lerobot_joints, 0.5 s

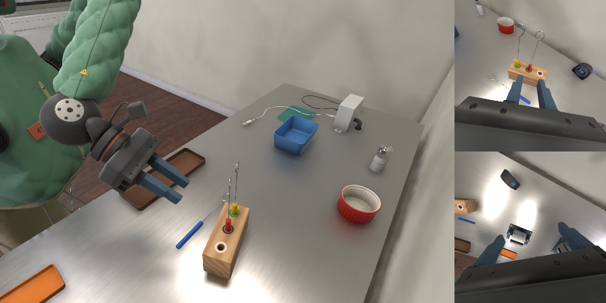R joints 0 114 14 99 116 -99 14, 600 -655 260, 0 0 -100, 0 -100 0, 110. L joints 136 -6 -109 112 70 -69 117, 602 -319 154, 80 -15 -58, -18 -98 1, 30. Torso joints 443. Camera 693 -637 492, -1 79 -61, 100 3 2
{"right_j1.pos": -0.3, "right_j2.pos": 114.1, "right_j3.pos": 14.3, "right_j4.pos": 98.6, "right_j5.pos": 115.9, "right_j6.pos": -98.8, "right_j7.pos": 13.8, "right_grip.pos": 100, "left_j1.pos": 136.3, "left_j2.pos": -6.0, "left_j3.pos": -109.5, "left_j4.pos": 111.6, "left_j5.pos": 70.2, "left_j6.pos": -68.6, "left_j7.pos": 116.9, "left_grip.pos": 27, "t1.pos": 443.4}

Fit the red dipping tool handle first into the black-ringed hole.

{"done": true}
